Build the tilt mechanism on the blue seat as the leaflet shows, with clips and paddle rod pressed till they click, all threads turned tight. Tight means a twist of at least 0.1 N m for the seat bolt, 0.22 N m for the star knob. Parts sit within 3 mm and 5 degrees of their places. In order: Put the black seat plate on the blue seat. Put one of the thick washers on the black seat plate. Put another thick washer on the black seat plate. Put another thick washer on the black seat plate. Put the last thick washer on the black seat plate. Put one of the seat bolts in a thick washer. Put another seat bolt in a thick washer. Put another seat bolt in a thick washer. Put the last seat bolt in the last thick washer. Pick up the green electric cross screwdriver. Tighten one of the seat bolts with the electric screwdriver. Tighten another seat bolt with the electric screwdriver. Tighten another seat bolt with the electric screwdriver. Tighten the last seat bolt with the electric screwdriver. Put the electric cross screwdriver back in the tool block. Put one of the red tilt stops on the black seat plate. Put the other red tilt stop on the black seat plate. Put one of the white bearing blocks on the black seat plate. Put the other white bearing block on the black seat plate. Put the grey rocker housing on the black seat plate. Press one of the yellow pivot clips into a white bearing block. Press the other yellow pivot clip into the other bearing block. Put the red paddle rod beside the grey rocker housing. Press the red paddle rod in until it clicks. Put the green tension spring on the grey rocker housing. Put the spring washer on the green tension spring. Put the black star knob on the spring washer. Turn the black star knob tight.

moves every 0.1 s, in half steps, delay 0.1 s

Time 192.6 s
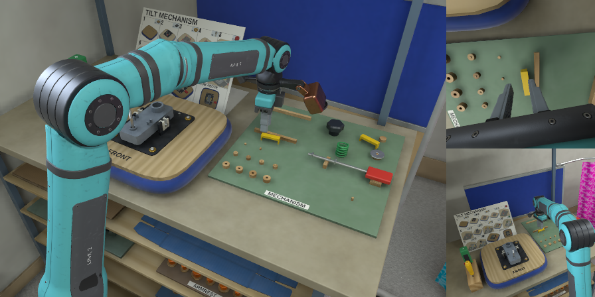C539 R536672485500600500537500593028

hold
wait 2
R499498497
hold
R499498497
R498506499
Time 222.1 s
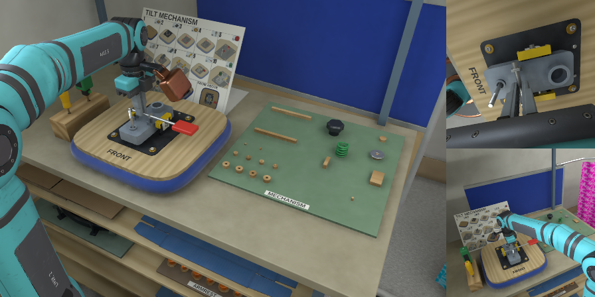C539 R443655482500600500550500586007

R499498497
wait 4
R501498498
hold
hold
R499504497
R500508496
R500516496
R501518498
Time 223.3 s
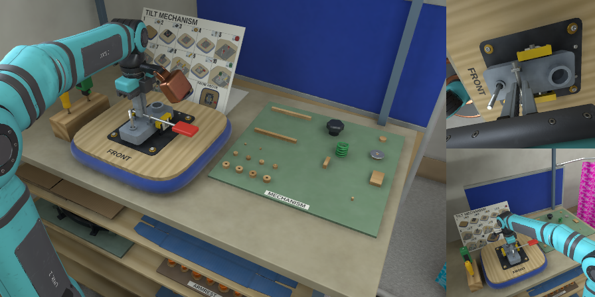C539 R443656482500600500550500586007

R501520498
R500520500
R499520497
R499522497
R499520497
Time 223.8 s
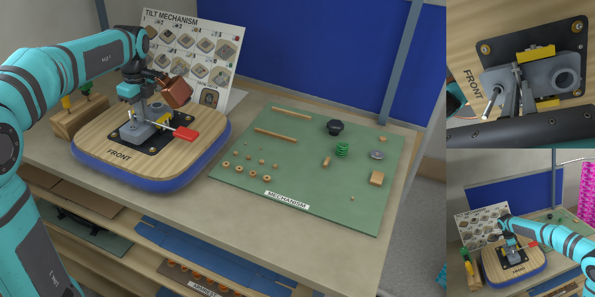C539 R443661482500600500550500586007

R499518497
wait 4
R501508498
R501498498
R501496498
hold
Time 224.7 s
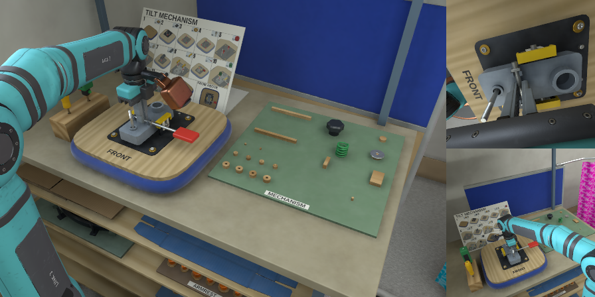C539 R443660482500600500550500586007

R501496498500502500500
hold
hold
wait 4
R501488498
R501480498
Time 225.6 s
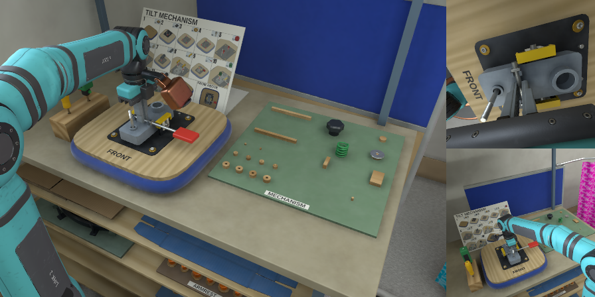C539 R443660482500600500551500586007

R501472498
R499470497
R498476499
hold
hold
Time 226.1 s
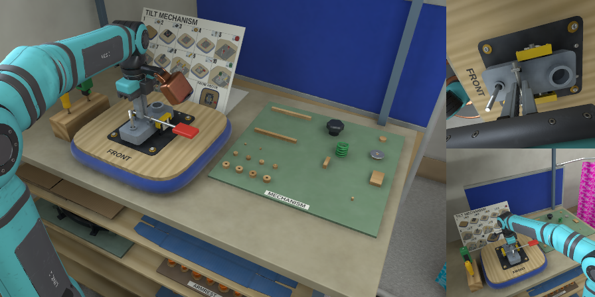C539 R444656482500600500551500586007

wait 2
R499502497
R499506497498498499500
R499512497
R499514497
R499516497
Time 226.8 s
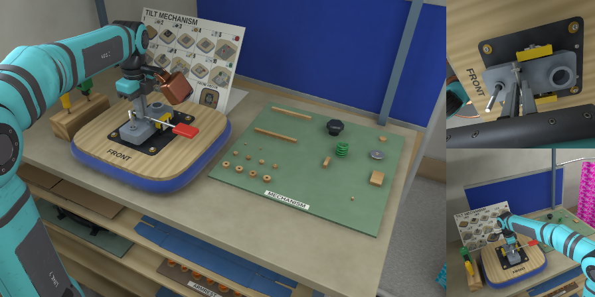C539 R443657482500600500550500586007

R499518497
R499516497
R499514497
R499510497
hold
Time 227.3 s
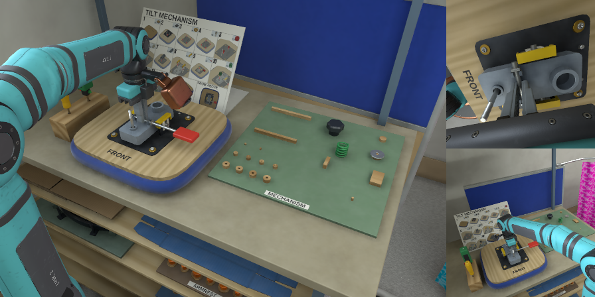C539 R443661482500600500550500586007

hold
hold
R499502497
R499500497502500501510
R499498497502500501508
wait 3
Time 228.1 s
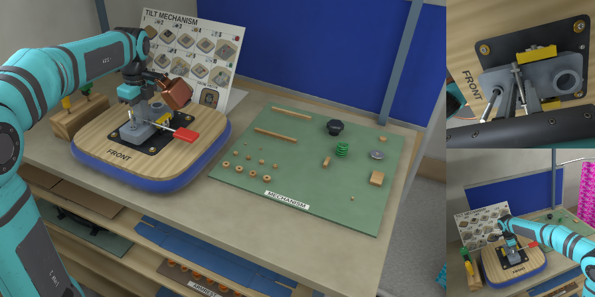C539 R443661482500600500550500586017

R501488498
R499480497
R499480497
R499484497
hold
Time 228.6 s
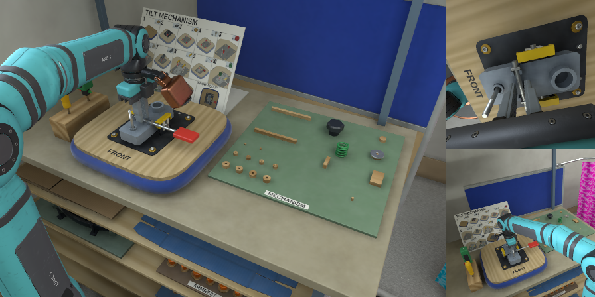C539 R443659482500600500550500586015

hold
hold
R498498499500500500485
hold
hold
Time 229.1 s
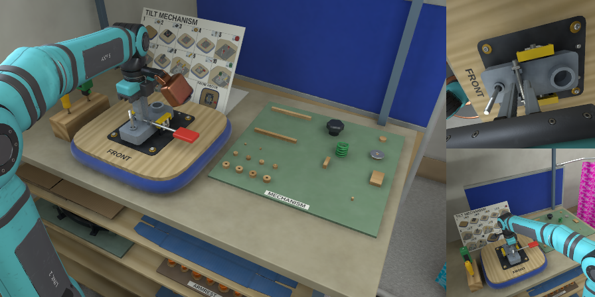C539 R443658482500600500550500586000

hold
R499502497
R499508497
R499516497
R501522498
R501526498
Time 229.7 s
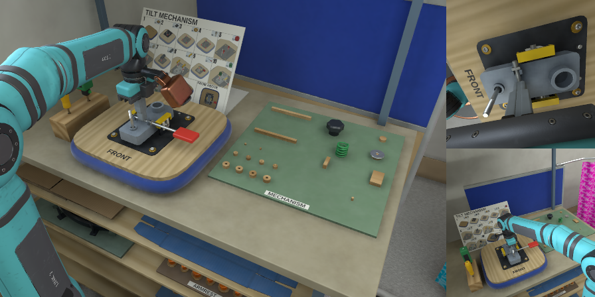C539 R443659482500600500550500586000

R501534498
R499536497
R499536497
hold
hold
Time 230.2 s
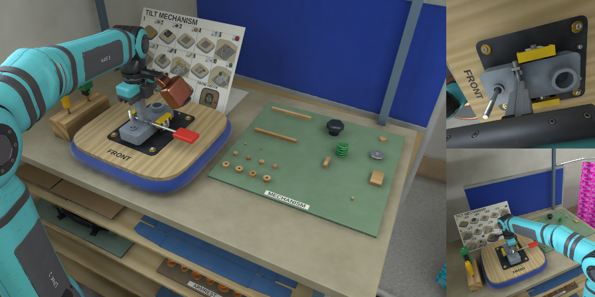C539 R443659482500600501550499586000

hold
R501518498
R501504498
R501496498
R501488498
hold
R499488497500500500515
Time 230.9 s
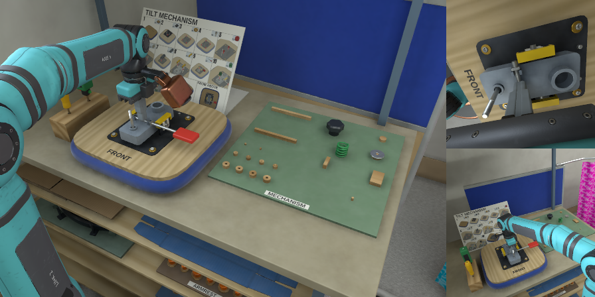C539 R444659482500600500550500586000

R499492497
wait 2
R499498497
R499504497
R499512497
R499516497
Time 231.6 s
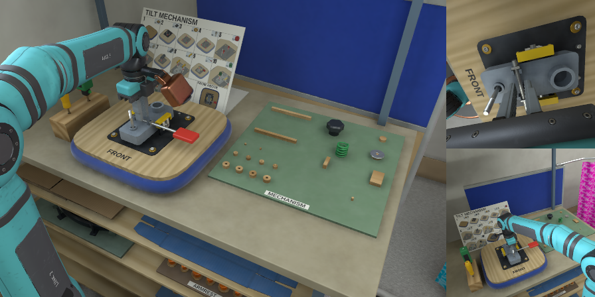C539 R443659482500600500550500586015

R499514497
hold
hold
hold
R498498499501500498485
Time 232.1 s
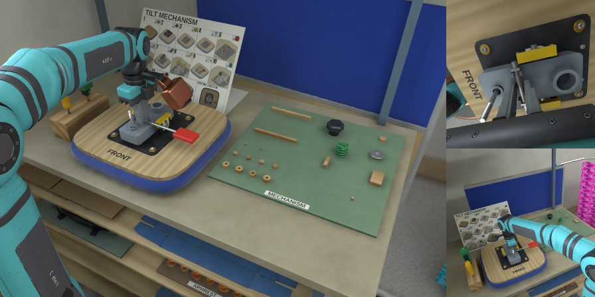C539 R444661482500600500550500586015

hold
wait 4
R500496500
hold
hold
R500496500500500500510
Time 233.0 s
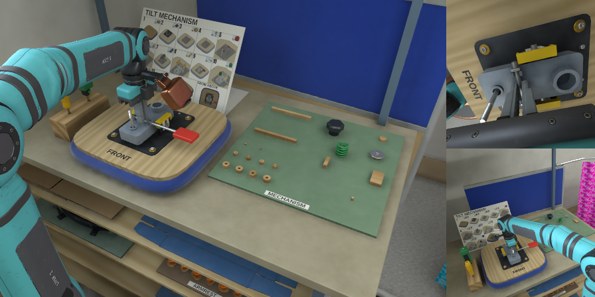C539 R443661482500600500550500586007

R500496500500500500508
hold
hold
R499492497
R499484497
R499462497
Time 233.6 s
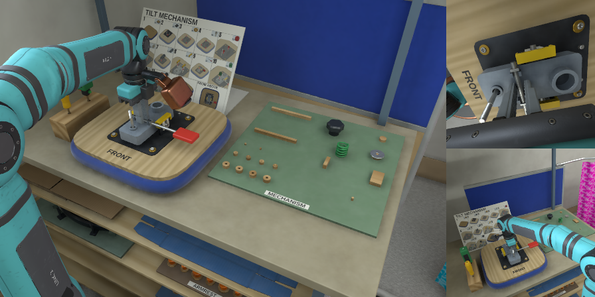C539 R444660482500600500550500586015

R499436497
R502410496
R508390498502498501500
R525392496500492500500
R548410492500484500500
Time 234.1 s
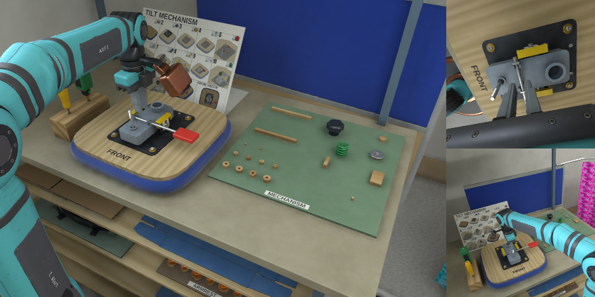C539 R444647482500600500550500587015

R579442489500474500500
R608478486500466500500
R630504485500460500533
R642520482500456500500
R649528482501454498500
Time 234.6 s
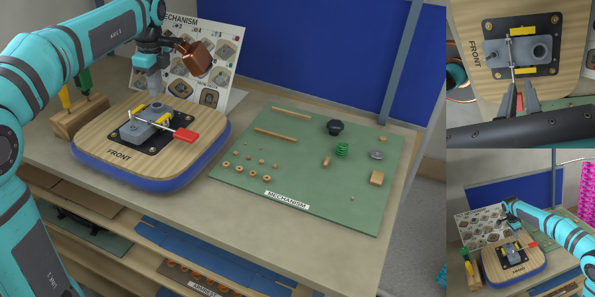C539 R462639480500600500532500595025

R653530479501454498500
R653532479501454498500
R653530479501452498500
R652532481501452498500
R652532481501452498500
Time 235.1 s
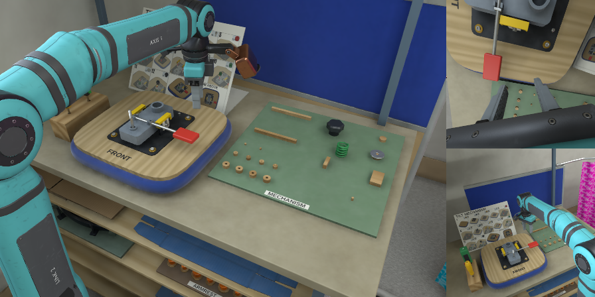C539 R491645477499600500502500600048

R652532481499454497500
R654532482499454497500
R653532479499454497500
R652532481501452498500
R652532481501452498500
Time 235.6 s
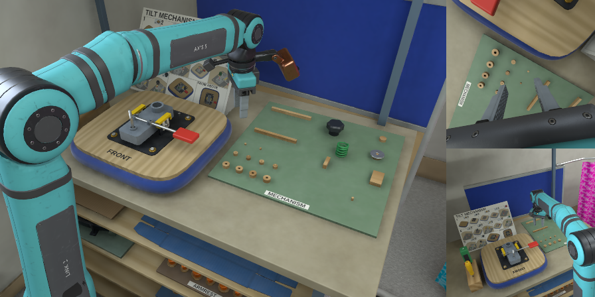C539 R520651475500600500471500596048

R652532481501452498500
R652532481501454498500
R652530481501454498500
R650530480501454498500
R650530480500452500500
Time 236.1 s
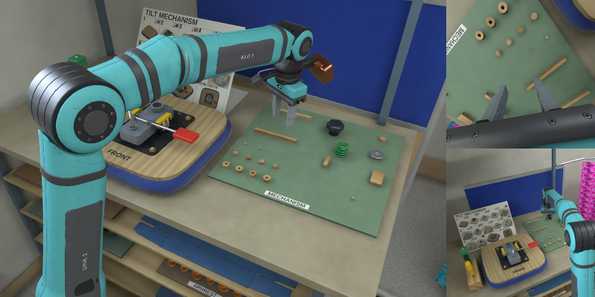C539 R550658472500600500442500582048

R650532480500454500500
R649532482500454500500
R638534482501458498500
R621534484501462498500
R592534487499470497500
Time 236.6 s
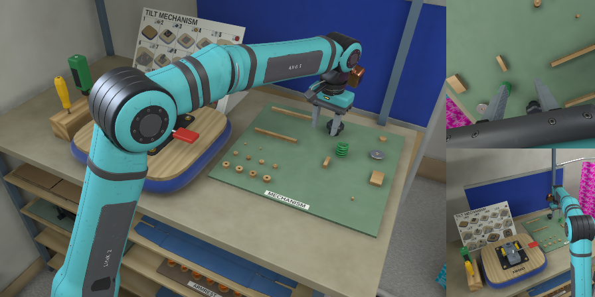C539 R578664469499600500420499560048

R562528491499480497500
R533520493
R515510494
hold
hold
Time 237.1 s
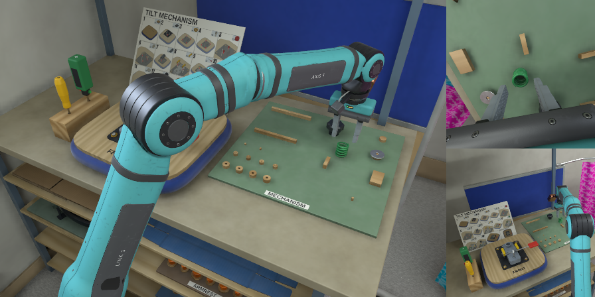C539 R588669468500600500414500551048

hold
hold
R498506499
R498514499
R500528500
R501538498
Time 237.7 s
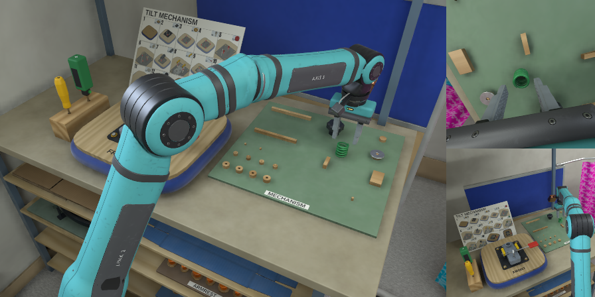C539 R589671468500600500414500551048

R501540498
R499536497
R497528496
R498520499
hold
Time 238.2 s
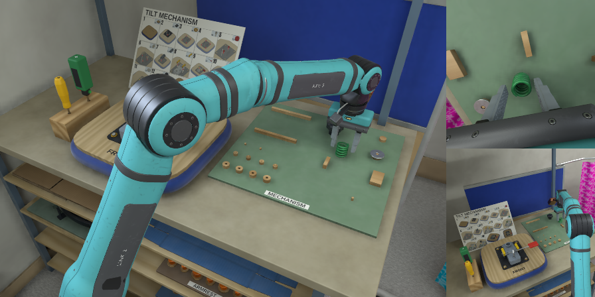C539 R589678468500600500414500551048

R498504499
hold
R499498497500500500480
hold
hold
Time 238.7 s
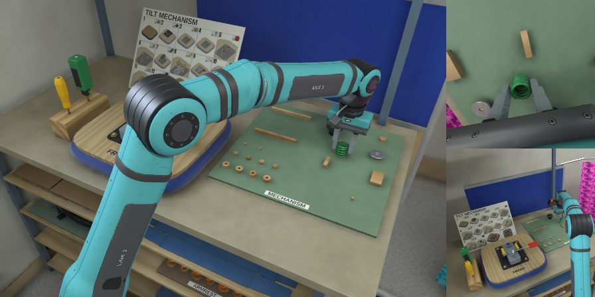C539 R589679468500600500414500551032

hold
hold
R499496497500500500495
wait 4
R496496498
hold
hold
R496486498
R494474499
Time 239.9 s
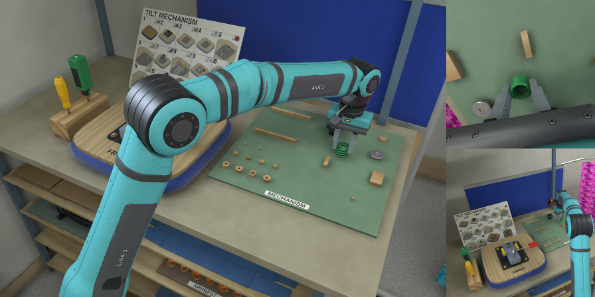C539 R589679468500600499414500551032

R479458500
R459446500
R428440502
R401438502
R375444502
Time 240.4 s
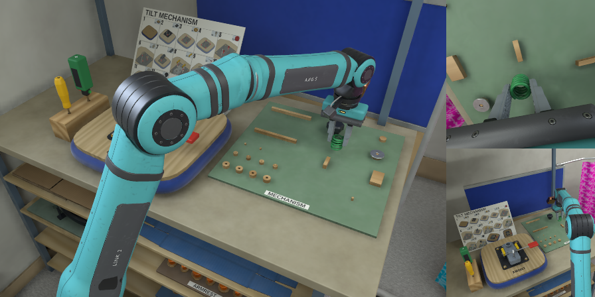C539 R582671468500600500414501551032

R361450503
R352456503
R349458504
R348458503
R348458503
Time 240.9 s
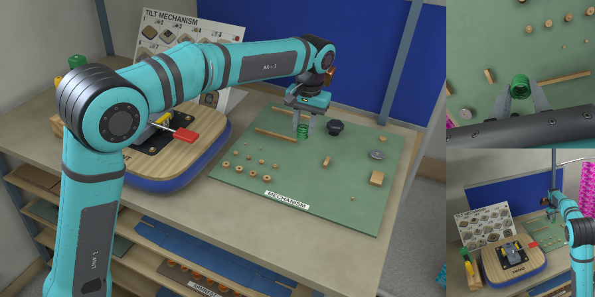C539 R553662469501600499414501551032

R348458503
R349458504
R349458504
R349458504
R347458505
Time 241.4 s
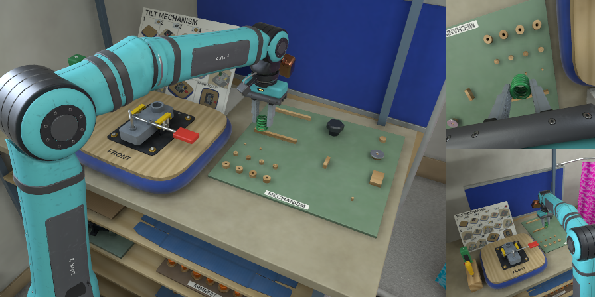C539 R524655470501600499414501551032

R347458505
R348458503
R349458504
R349456504
R348458505
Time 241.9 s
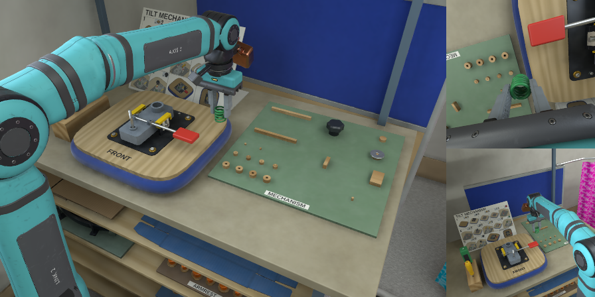C539 R495647471501600499414501551032

R347458505
R347458505
R348458503
R348458503
R349462504
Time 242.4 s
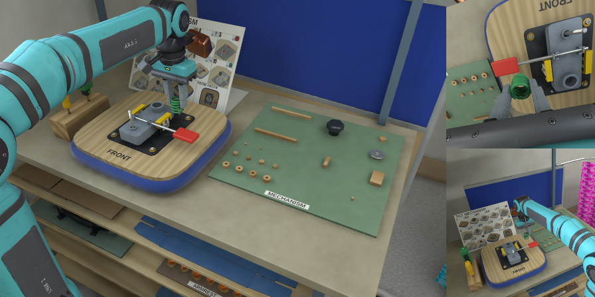C539 R465640472501600499414501551032

R353468506
R367480504
R388490504
R419500501
R449506502
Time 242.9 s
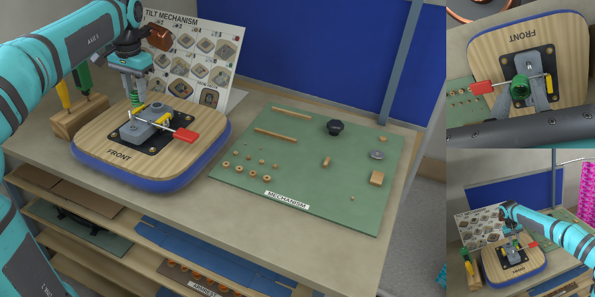C539 R441636472501600500414501551032

hold
R488504500
hold
hold
hold
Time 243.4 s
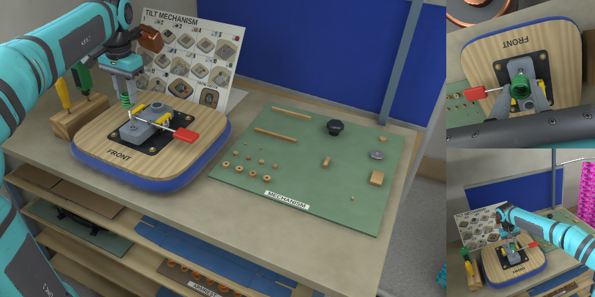C539 R438637473500600500414500551032

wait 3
R501498498
hold
hold
R499502497
R499508497500498500500
R499516497
R501524498
R501538498
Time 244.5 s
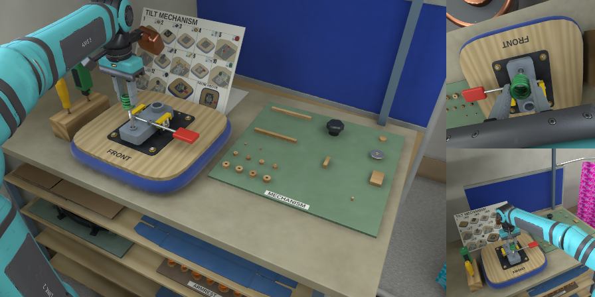C539 R438640473500600500414501550032

R501550498
R499562497
R499566497
R499562497
R499552497
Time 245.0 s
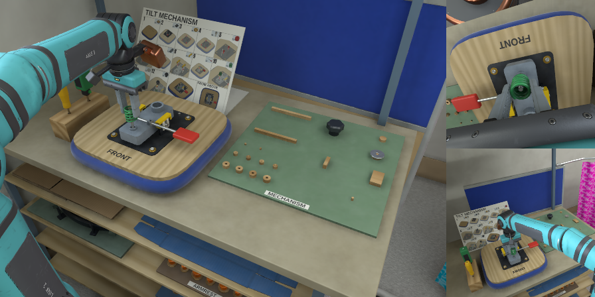C539 R438650473500600499414501550032

R499538497
R499524497
hold
hold
R502508501
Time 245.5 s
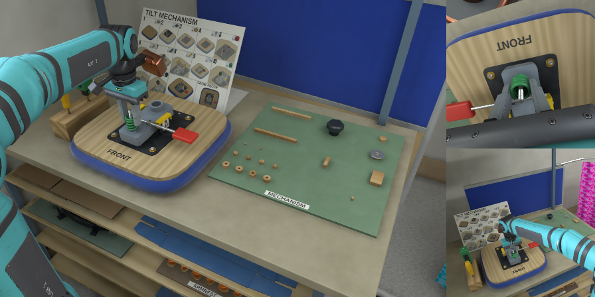C539 R438656472500600500413500550032

hold
hold
hold
R501496498
R501490498
R501482498
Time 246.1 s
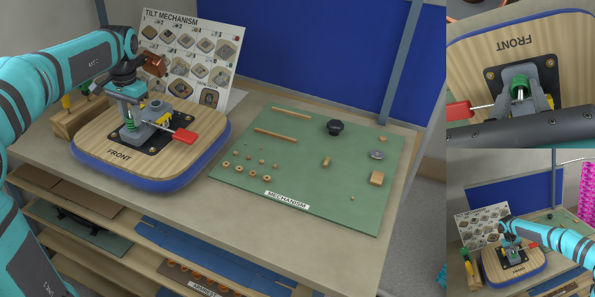C539 R438656473500600499414500550032

R501478498
hold
R499486497
hold
hold
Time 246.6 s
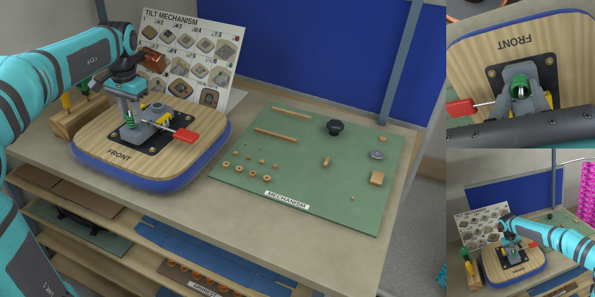C539 R438653473500600500414500550032

hold
hold
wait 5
R501500498
R501504498
R501512498502502501500
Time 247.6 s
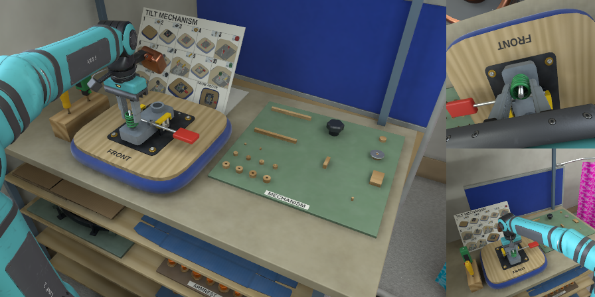C539 R438653473500600500414500550032

R499516497
R499518497
R499514497
hold
hold
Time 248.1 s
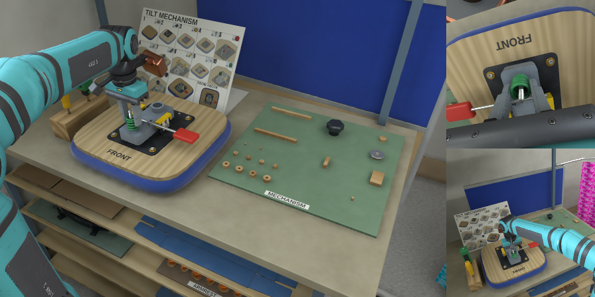C539 R438656473500600500414500551032

R498502499
hold
hold
R498502499500500500510
R499502497500500500508
hold
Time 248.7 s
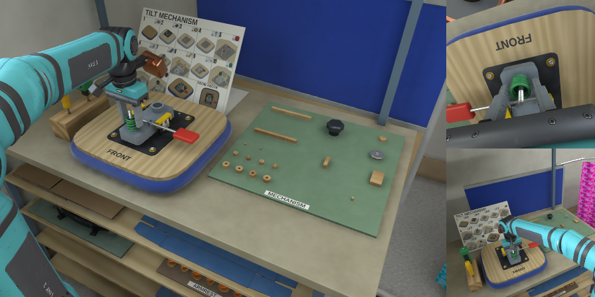C539 R438657473500600500414500551042

hold
R501492498
R500484500
R500462500
R499436497
